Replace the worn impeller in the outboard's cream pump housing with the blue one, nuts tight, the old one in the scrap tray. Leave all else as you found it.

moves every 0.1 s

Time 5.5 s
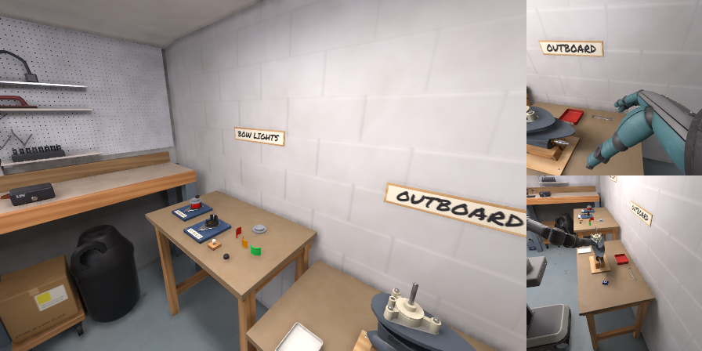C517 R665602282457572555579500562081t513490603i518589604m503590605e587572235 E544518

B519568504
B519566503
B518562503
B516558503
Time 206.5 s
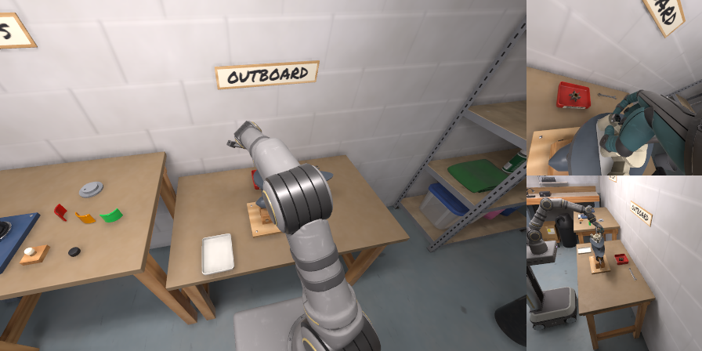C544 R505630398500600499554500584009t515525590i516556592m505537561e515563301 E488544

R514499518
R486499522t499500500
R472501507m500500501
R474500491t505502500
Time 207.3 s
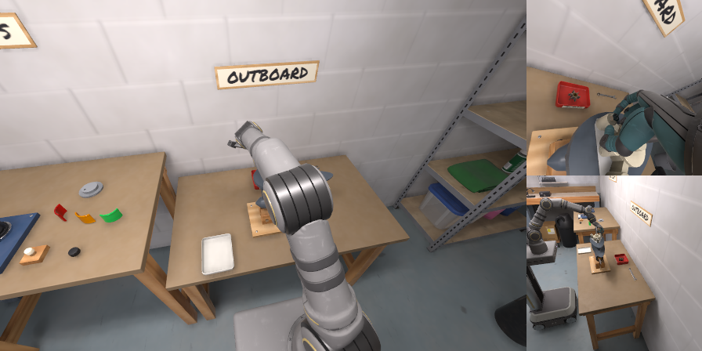C544 R505630398500600500554500584008t515525590i515556592m505536562e515563301 E488544

R512499519i499494498
R485500523
R473501508
R474500490t505503499
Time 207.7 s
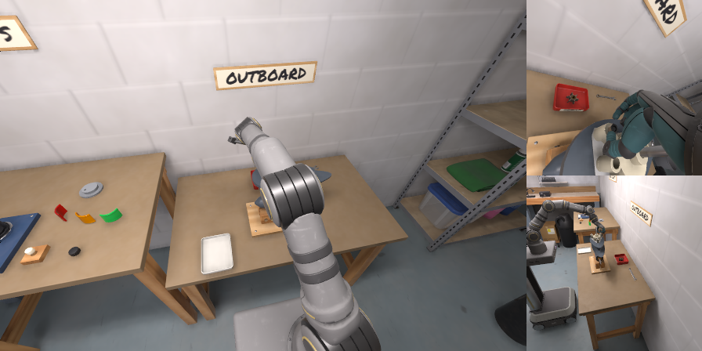C544 R500630402500600500554500584009t513524591i515553591m505536562e512567306 E488544

R494500479t508505498i500500501
R517500477t503502499
R528499493t500501500
R531500509t499500500
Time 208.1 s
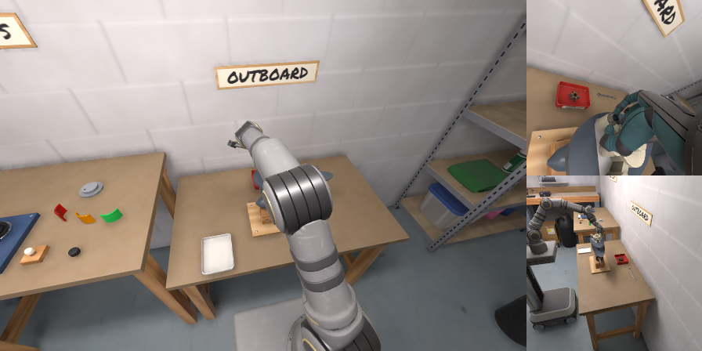C544 R505630398500600500554500584008t515526590i516556592m505536562e515563301 E488544

R512499519i498494498
R484500523
R472501507i500500499
R472501490t506501500i500501500
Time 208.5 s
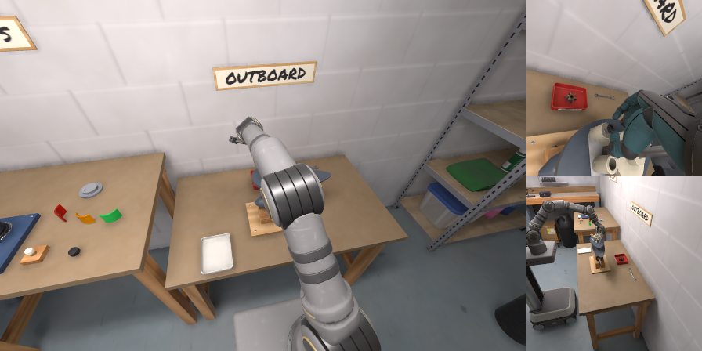C544 R502630403500600500554500584008t505524590i515553591m505536562e512567307 E488544

R488501479t512501500
R514501478
R529499494t502501500
R531500509t499500500
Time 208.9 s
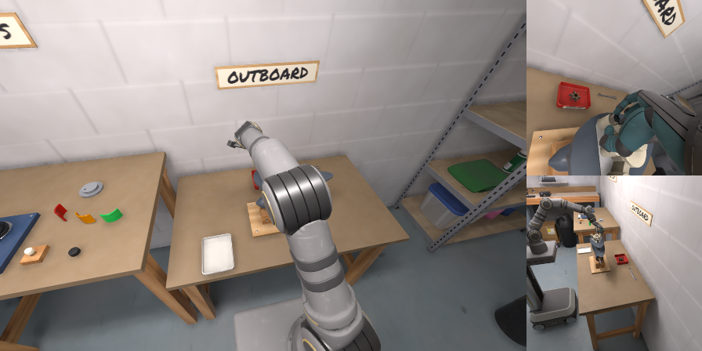C544 R505630398500600500554500584009t516525590i515557592m505536562e515563301 E488544

R514499519i498494498
R485499522
R472501507i500499500
R472501490t506502500
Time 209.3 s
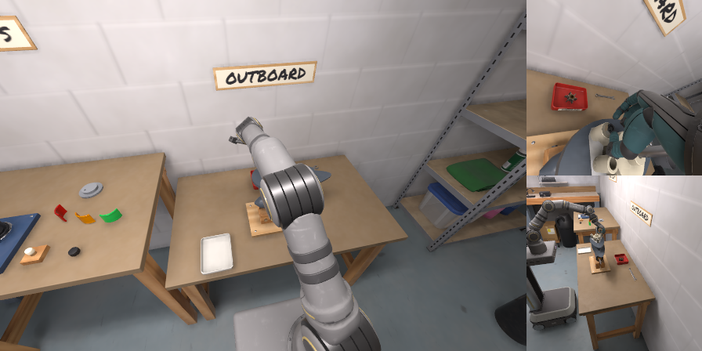C544 R501630403500600500554500584009t507523591i515554591m505536562e512567307 E488544

R489501479t510503500
R516501478t505502499
R529499493t501501500
R533499508
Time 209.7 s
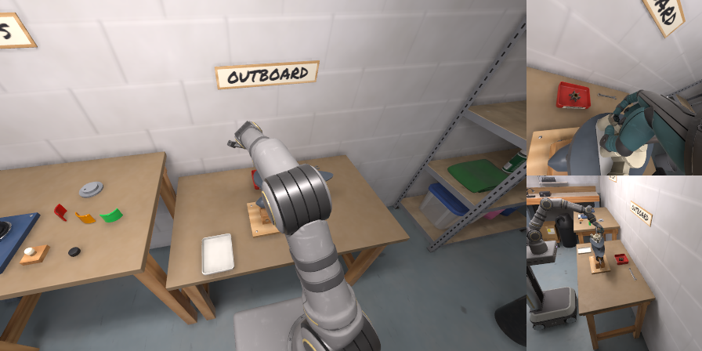C544 R505630398500600500554500584008t515525590i515556592m505536562e515563301 E488544

R527499510
hold
hold
hold
hold
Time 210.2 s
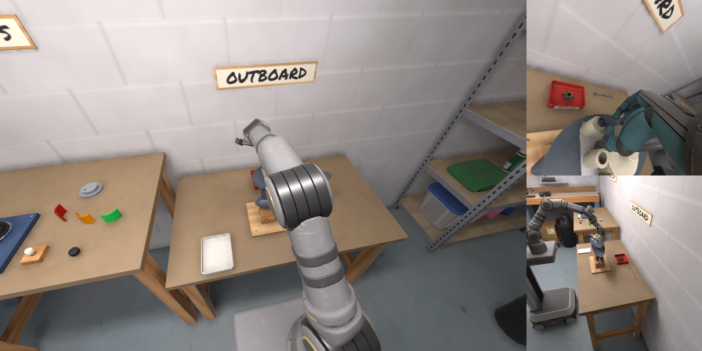C544 R508630401500600500554500584007t515525591i515554592m505536562e515564304 E488544

R487499509
R475499514
R469499504
R470500488
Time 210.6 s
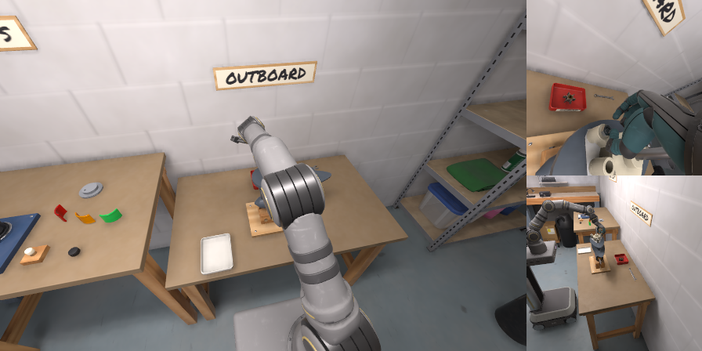C544 R504629404500600500555500584005t505527589i515554592m505536562e512567307 E488544

R486502477t511498501
R502501476t514493503
R521501493t508497501
R523501510t501499500i501493498
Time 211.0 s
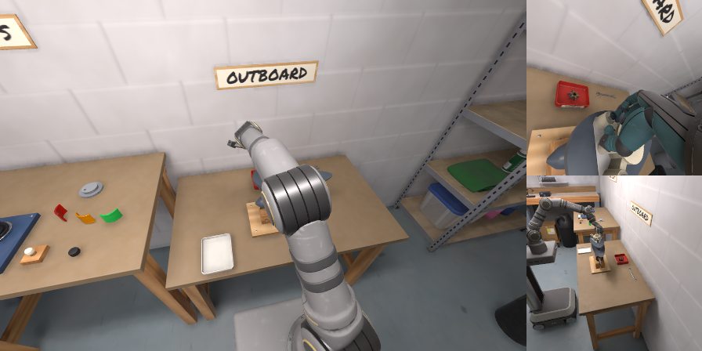C544 R504630398500600500554500584009t517525591i514557593m505536562e514563301 E488544

R505500523t498500500
R485500524i500499500
R474500507
R475501491t505504498
